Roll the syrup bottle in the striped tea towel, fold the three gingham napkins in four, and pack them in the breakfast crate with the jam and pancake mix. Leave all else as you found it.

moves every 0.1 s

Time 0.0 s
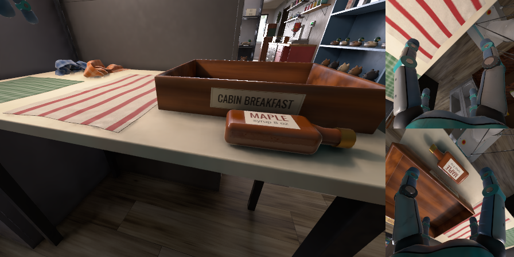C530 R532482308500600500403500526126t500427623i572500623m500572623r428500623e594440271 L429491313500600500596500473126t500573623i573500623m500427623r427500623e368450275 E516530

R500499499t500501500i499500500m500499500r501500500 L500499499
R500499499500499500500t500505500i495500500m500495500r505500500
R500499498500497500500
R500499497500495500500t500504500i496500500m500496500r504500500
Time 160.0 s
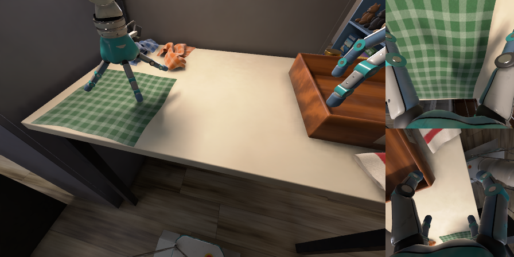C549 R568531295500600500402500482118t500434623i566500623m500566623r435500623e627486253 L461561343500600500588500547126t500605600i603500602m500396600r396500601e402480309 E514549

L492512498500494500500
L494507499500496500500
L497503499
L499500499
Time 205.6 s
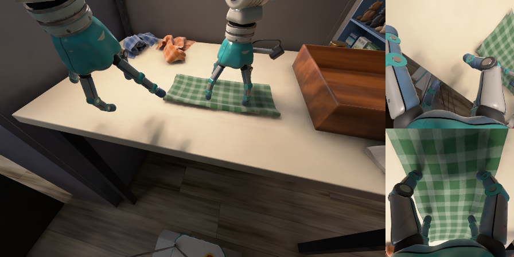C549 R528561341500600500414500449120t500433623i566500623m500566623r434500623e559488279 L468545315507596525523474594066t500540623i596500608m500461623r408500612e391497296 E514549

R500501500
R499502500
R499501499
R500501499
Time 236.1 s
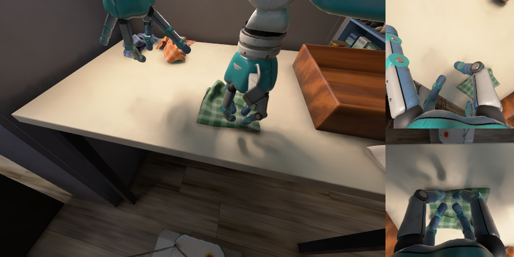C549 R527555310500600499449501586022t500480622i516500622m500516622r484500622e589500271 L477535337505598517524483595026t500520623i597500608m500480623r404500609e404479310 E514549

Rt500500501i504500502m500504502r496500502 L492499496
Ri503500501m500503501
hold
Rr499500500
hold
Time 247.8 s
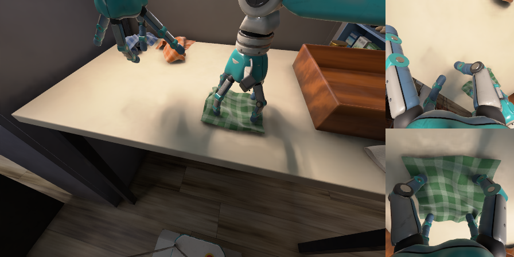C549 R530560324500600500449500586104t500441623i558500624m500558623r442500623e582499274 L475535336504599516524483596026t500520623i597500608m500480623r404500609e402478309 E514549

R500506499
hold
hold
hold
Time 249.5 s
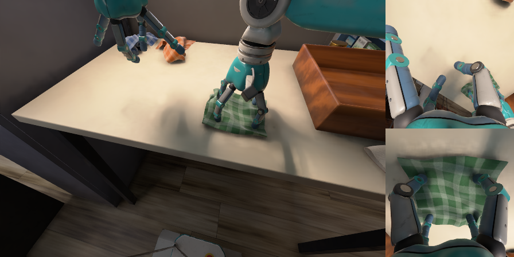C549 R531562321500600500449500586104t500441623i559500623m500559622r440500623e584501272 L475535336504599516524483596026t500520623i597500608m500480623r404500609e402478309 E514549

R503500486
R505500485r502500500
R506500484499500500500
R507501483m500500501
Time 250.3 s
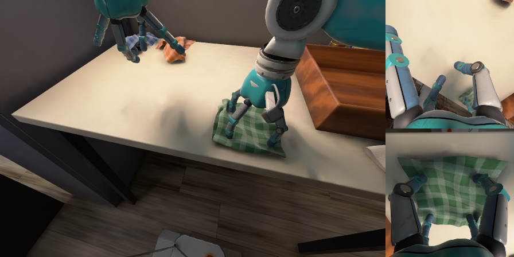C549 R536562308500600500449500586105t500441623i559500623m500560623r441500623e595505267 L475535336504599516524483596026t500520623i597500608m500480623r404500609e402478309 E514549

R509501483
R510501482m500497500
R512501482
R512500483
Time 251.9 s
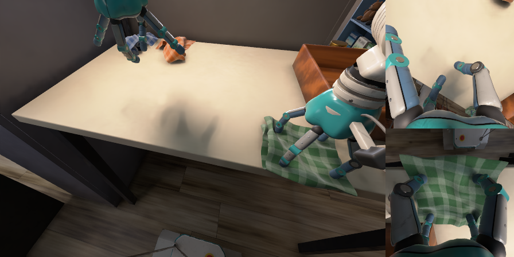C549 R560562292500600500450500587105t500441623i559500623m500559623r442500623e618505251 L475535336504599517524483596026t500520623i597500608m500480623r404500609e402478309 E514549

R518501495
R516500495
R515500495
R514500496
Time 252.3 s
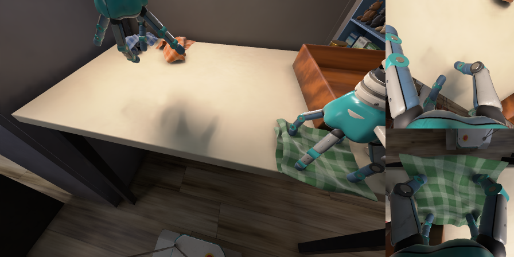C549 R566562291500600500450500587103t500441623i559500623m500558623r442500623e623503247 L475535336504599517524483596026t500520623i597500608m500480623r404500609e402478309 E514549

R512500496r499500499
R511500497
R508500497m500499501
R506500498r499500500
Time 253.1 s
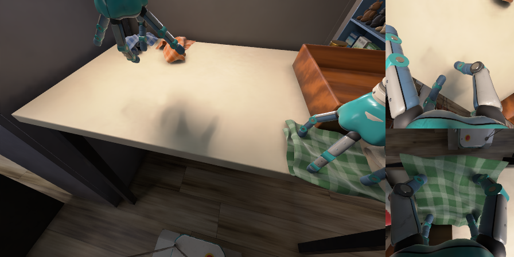C549 R570562290500600500450500587105t500441623i559500623m500559623r440500623e626502243 L475535336504599517524483596026t500520623i597500608m500480623r404500609e402478309 E514549

R501490499500499500500m500497500 L501498499t500509500m500491500
R500483500500498500500m500499500 L503496499t500517500m500483500
R499477500500498500500 L504495498499500500500
R499473500500495500500m500502499 L504495498
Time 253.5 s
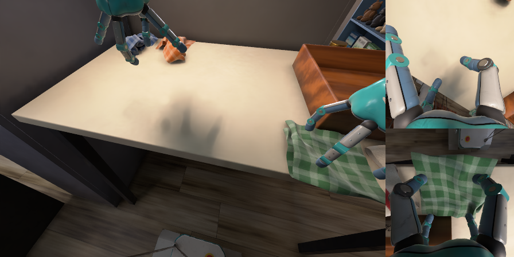C549 R571554290500600500448500585103t500441623i559500623m500557624r441500623e627499244 L477534336504599516524484596056t500535623i597500608m500466624r404500609e403478309 E514549

R499473500500492500500 L504495499499500500500
R498474500500489500500 L504494499499500500500
R497475500500487500500 L505493498499500500500
R496475500499486500500 L505494498499500501500
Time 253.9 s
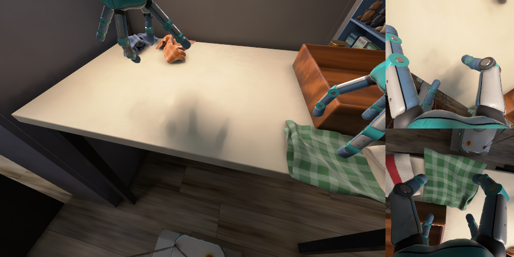C549 R570544290500600500434500575104t500441623i559500623m500559623r441500623e629493247 L479532335504599514524485596060t500537623i597500608m500463624r404500609e405477310 E514549

R495475500499487500500 L505494498499500501500
R493476501500487500500 L505494498498500500500
R492477501500486500500 L505494498
R492479501500486500500 L505494498499500500500
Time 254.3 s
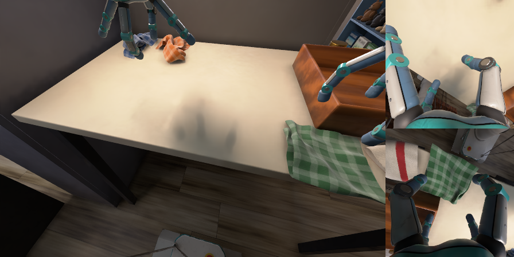C549 R567534290500600499420501560104t500441623i559500623m500559623r441500623e628488251 L481530335504599512524487596060t500537623i597500608m500463624r404500609e407477311 E514549

R492481501500487500500 L505494498499500501500
R490482501500487500500 L505494498
R489483502500486500500 L505495497499500500500
R488486502500486500500 L504494498498500500500
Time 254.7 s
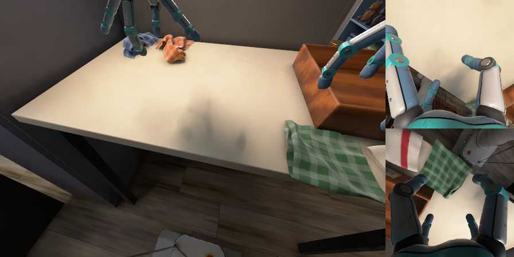C549 R563527291501600500409501542104t500441623i559500623m500559623r441500623e625484255 L483528334503599510524489596060t500537623i597500608m500463624r404500609e410476312 E514549

R489488502500487501500 L504494498
R490491501500489501500 L504495498499500500500
R491493501500491500500 L504495498
R492496500500493500500 L503496499
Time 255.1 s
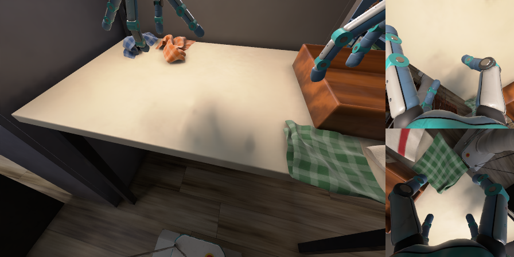C549 R558524292500600500404500528104t500441623i559500623m500559623r441500623e623482259 L485526334503600509524491597060t500537623i597500608m500463624r404500609e412475313 E514549

R495497500500495500500 L501497499
hold
R499499499 L500498499
R499499499
hold
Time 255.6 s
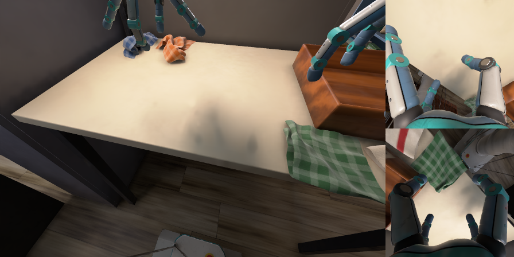C549 R557524292500600500403500524104t500441623i559500623m500559623r441500623e622482260 L485526334503600509524491597060t500537623i597500608m500463624r404500609e412475313 E514549

B501500500
B509500500
L500499499 B523500500
B537500499
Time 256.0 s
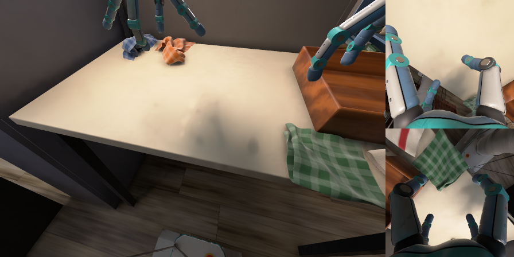C549 R557523293500600500403500524104t500441623i559500623m500559623r441500623e622482262 L485526334503600509524490597060t500537623i597500608m500463624r404500609e412475315 E514549

L501501504499500501500 B547500498
B552500498
B551500498
B543500497
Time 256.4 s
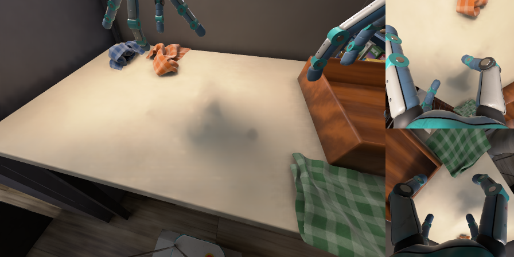C549 R557524292500600499403500525104t500441623i559500623m500559623r441500623e621482260 L485526334502600508524491597060t500537623i597500608m500463624r404500609e412475313 E514549

B530500497
B515500498
hold
hold
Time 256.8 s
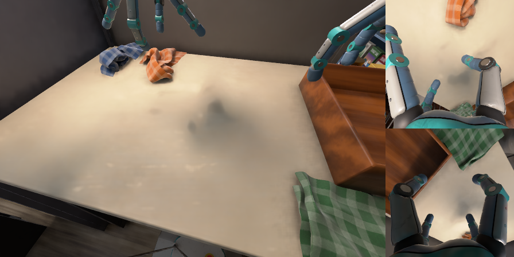C549 R557524292500600500403500524104t500441623i559500623m500559623r441500623e621482260 L485526333502600508524491597060t500537623i597500608m500463624r404500609e412475313 E514549

hold
hold
hold
hold
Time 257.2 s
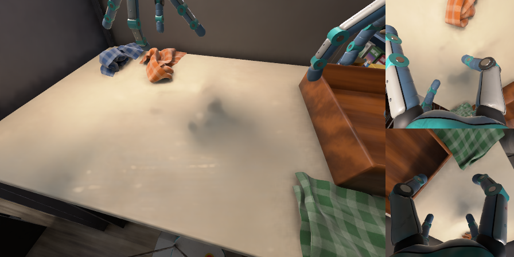C549 R557524292500600499403500525104t500441623i559500623m500559623r441500623e621482260 L485526334502600508524491597060t500537623i597500608m500463624r404500609e412475313 E514549

hold
hold
hold
L499499500500501500500t500494500m500506500 B500500500
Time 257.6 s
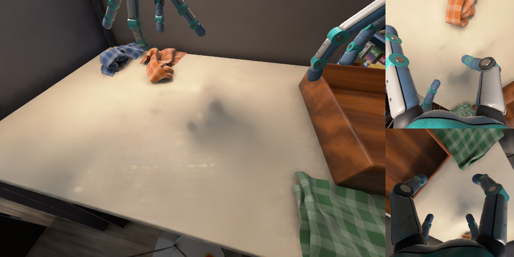C549 R557524292500600499403500525104t500441623i559500623m500559623r441500623e621482260 L485526334502600508524491597060t500537623i597500608m500463624r404500609e412475313 E514549

L499499501501503500500
L499500504501505501500
L498501506501506501500m500503499
L498501507501508501500t500494499i499500501m500508498r501500501
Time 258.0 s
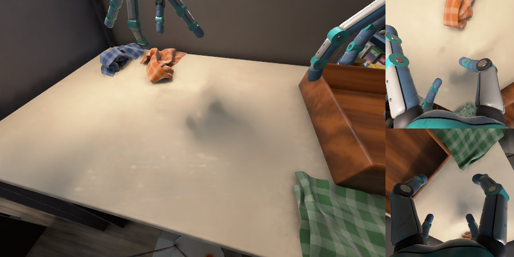C549 R557524292500600500403500525104t500441623i559500623m500559623r441500623e621482260 L485527335502600509531491595049t500531623i597500608m500469623r404500609e412475313 E514549

L497502508502510501500t500497500i499500500m500503500r500500499
L498502509503512501500t500494498i499500501m500507498r501500500
L497503511503512502500t500501500i500500499m500499501r499500499
L497503511502513502500i501500499r498500498
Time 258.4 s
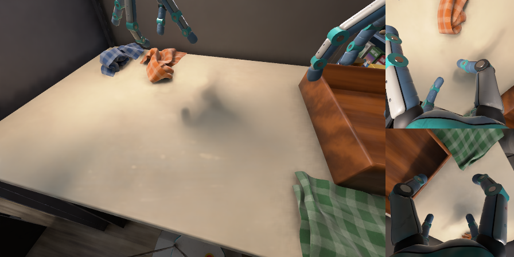C549 R557524292500600500403500524104t500441623i559500623m500559623r441500623e621482260 L483528340501599512546489588038t500526622i596500609m500474622r407500611e412475313 E514549

L497503511502514502500r498500498
L497502511502513502500r497500497
L497502511503513502500
L497503511503513501500
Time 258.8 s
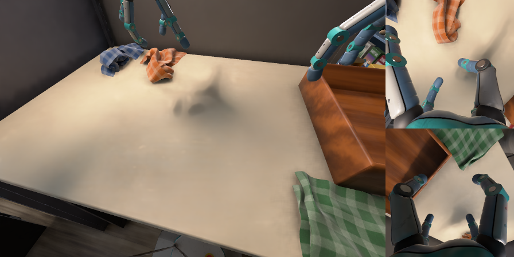C549 R557524292500600500403500525104t500441623i559500623m500559623r441500623e621482260 L482530345501599515563488577043t500529623i596500608m500472623r407500611e413474313 E514549

L496503512502513501500
L496503511502513502500
L497503511503513502500
L497503511503513502500
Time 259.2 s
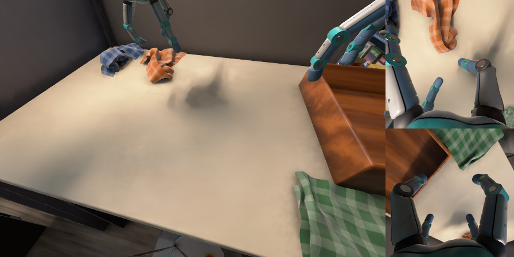C549 R557524292500600500403500525104t500441623i559500623m500559623r441500623e621482260 L481532350502598518577487562043t500529623i596500608m500472623r407500611e412474313 E514549

L497502511502513502500
L497502511502513502500
L497503511502513501500
L497503511503513501500
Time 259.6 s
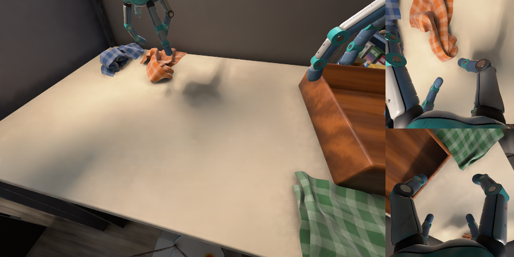C549 R557524292500600500403500525104t500441623i559500623m500559623r441500623e621482260 L480534356503598520588488546043t500529623i596500608m500472623r407500611e412474313 E514549

L496503511503513502500
L497503511503513502500
L497502511502513502500
L497502510502512502500
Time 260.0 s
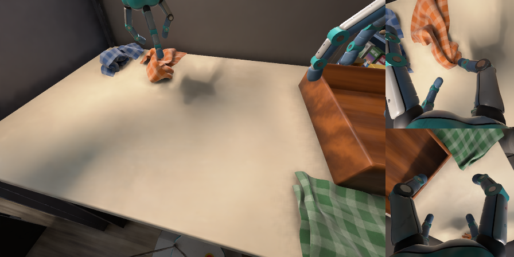C549 R557524292500600500403500525104t500441623i559500623m500559623r441500623e621482260 L479536361504597523596489527043t500529623i596500608m500472623r407500611e412474313 E514549

L497502509502511501500
L498502508502509501500
L498501506501507501500
L499500504501505500500
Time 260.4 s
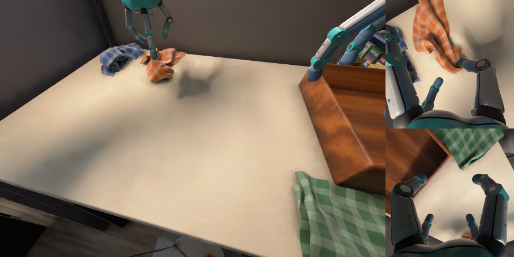C549 R557524292500600500403500525104t500441623i559500623m500559623r441500623e621482260 L478537365506597524599491513043t500529623i596500608m500472623r407500611e413475313 E514549

L499499503501503500500
hold
L499498499500501500500
hold
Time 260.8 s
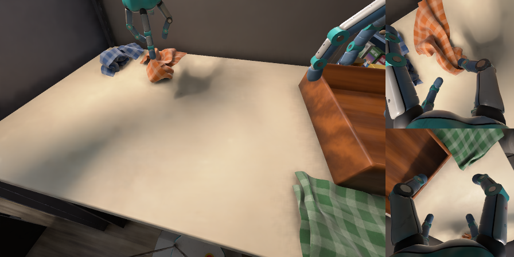C549 R557524292500600500403500525104t500441623i559500623m500559623r441500623e621482260 L478537366506597525599491510043t500529623i596500608m500472623r407500611e413475313 E514549

L500499499
L500499499
L499499500501499500500
L498498501501497499500
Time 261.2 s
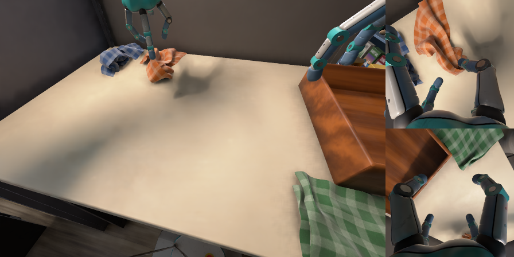C549 R557524292500600500403500525104t500441623i559500623m500559623r441500623e621482260 L477537366506596525599491511043t500529623i596500608m500472623r407500611e413475313 E514549

L497498501500495499500
L497498502500494498500
L496499503501492498500
L495499505501490497500
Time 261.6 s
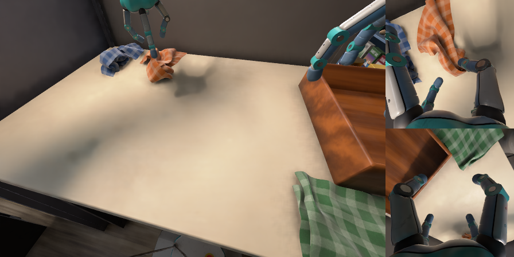C549 R557524292500600500403500525104t500441623i559500623m500559623r441500623e621482260 L476537367506596527597488521043t500529623i596500608m500472623r407500611e412475313 E514549

L494499505501489496500
L494500506501488496500
L494500506501487496500
L494500506501487496500
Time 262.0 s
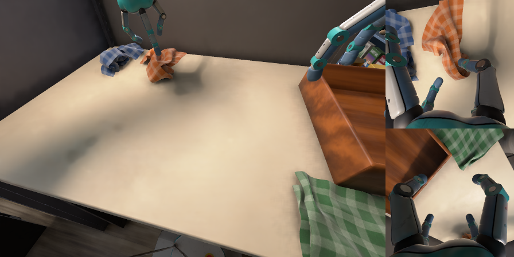C549 R557524292500600500403500525104t500441623i559500623m500559623r441500623e621482260 L473538370507595529591482538043t500529623i596500608m500472623r407500611e411476313 E514549

L493500506501487496500
L493500506501487496500
L494501505501487496500
L495501506501487496500
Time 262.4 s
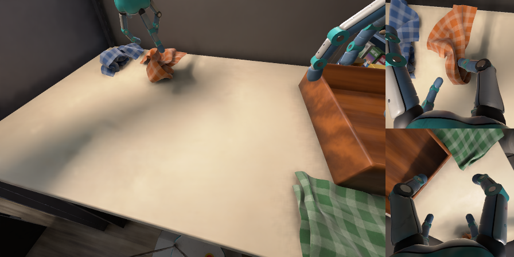C549 R557524292500600500403500525104t500441623i559500623m500559623r441500623e621482260 L471539373507595531580476555043t500529623i596500608m500472623r407500611e410477312 E514549

L494502506502486497500
L494502506502486497500
L495502505501487496500
L495502505501487496500
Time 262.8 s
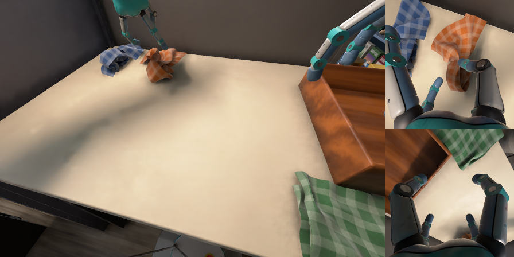C549 R557524292500600500403500525104t500441623i559500623m500559623r441500623e621482260 L468540376505594535566471569043t500529623i596500608m500472623r407500611e410479312 E514549

L495502506501487496500
L495503506501487496500
L495503506501487496500
L495504505502487496500
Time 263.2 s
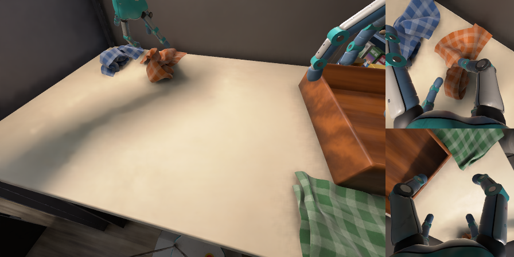C549 R557524292500600500403500525104t500441623i559500623m500559623r441500623e621482260 L466542379504593537550466580043t500529623i596500608m500472623r407500611e410481311 E514549

L495506506503487496500
L495510506503487496500
L495514506503487496500
L496517505503488497500
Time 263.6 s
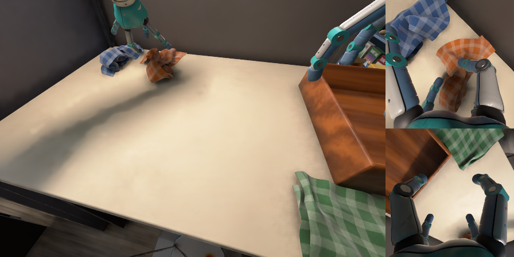C549 R557524292500600500403500525104t500441623i559500623m500559623r441500623e621482260 L464548382502591541531460586043t500529623i596500608m500472623r407500611e411484311 E514549

L498516504503491498500
L500515503502494498500
L500513502501497499500
L500511501
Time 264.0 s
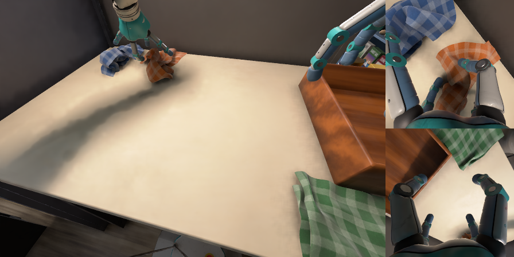C549 R557524292500600500403500525104t500441623i559500623m500559623r441500623e621482260 L464554384500590543524458588043t500529623i596500608m500472623r407500611e413489310 E514549

L500509500
L500507500
hold
hold
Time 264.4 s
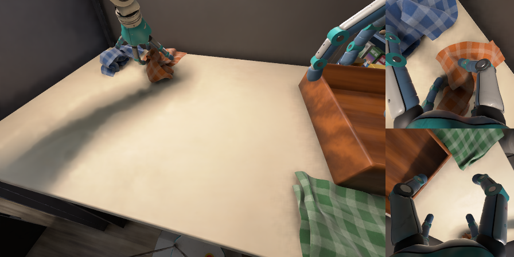C549 R557524292500600500403500525104t500441623i559500623m500559623r441500623e621482260 L464557384500590543524458587043t500529623i596500608m500472623r407500611e415490310 E514549

L500498499
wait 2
L500499499
L500500500
L500502500
L501503500
